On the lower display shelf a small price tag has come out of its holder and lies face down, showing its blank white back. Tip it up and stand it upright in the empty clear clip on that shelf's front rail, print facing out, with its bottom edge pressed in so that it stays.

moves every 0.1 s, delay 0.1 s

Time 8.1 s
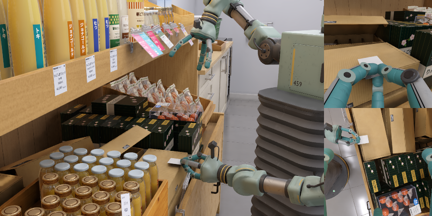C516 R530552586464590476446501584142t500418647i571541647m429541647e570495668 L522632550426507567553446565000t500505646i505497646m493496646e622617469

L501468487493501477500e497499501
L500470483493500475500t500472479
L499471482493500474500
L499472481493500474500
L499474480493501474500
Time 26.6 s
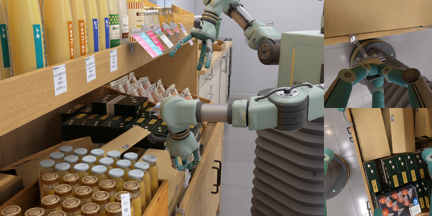C516 R530552586464590476446501584142t500418647i571541647m429541647e570495668 L520620514516587547475458587000t500506645i505497645m493496646e580563471

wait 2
L503500500t500477483i470517472m531517472
L503502500t500493493i487507488m514508488
Lt500513500i509494499m492495499
Lt500520502i518489501m484490501
Lm483489502
hold
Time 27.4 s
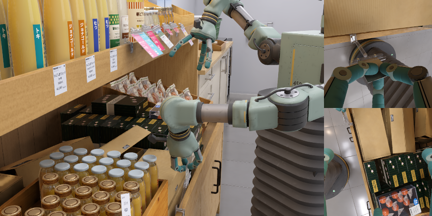C516 R530552586464590476446501584142t500418647i571541647m429541647e570495668 L521621514516587547475458587021t500520646i515491645m484491645e580563471

Lm496497501
hold
Lm501501500
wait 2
L501490494t500508500i507496500m493496500
L502480488501500502500t500515500i513493500m487493500
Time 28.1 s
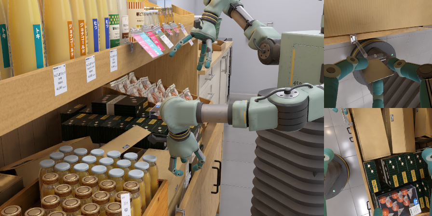C516 R530552586464590476446501584142t500418647i571541647m429541647e570495668 L520621514516587547475458587040t500528647i524486646m476486647e580563471

L508469480502500507500
L517463474504500511500i507496500m493496500e526498450
L529464470504500515500
L539468470505500516500
L543475474504500514500
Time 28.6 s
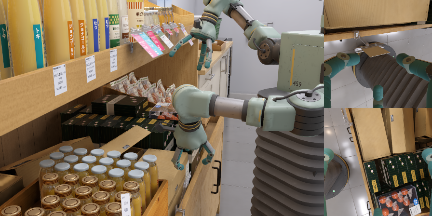C516 R530552586464590476446501584142t500418647i571541647m429541647e570495668 L526609505505587550481452586066t500541647i535480646m465480647e591562453

L541482479504500511500
L529488487
L517494493502501504500
hold
hold
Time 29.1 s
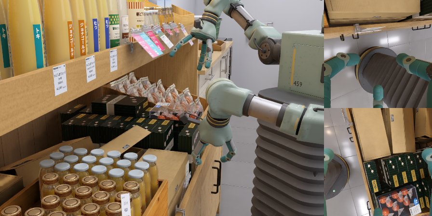C516 R530552586464590476446501584142t500418647i571541647m429541647e570495668 L536605499496585553487447584066t500541647i535480646m464480647e603565441

L502499500500500500500
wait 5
L501499500
L500500500
hold
hold
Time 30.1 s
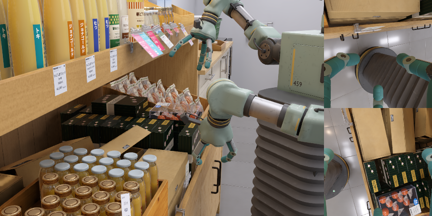C516 R530552586464590476446501584142t500418647i571541647m429541647e570495668 L536605500496585553487447584066t500541647i535480646m464480647e603565441

hold
hold
hold
hold
hold
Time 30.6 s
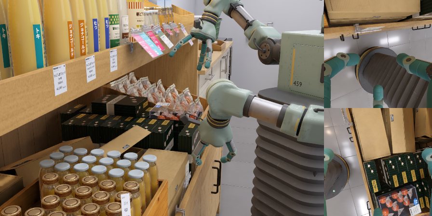C516 R530552586464590476446501584142t500418647i571541647m429541647e570495668 L536605500496585553487447584066t500541647i535480646m464480647e603565441

hold
hold
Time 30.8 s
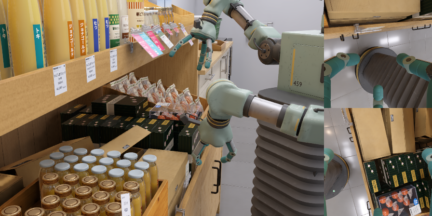C516 R530552586464590476446501584142t500418647i571541647m429541647e570495668 L536605500496585553487447584066t500541647i535480646m464480647e603565441

hold
hold
hold
hold
hold
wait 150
done
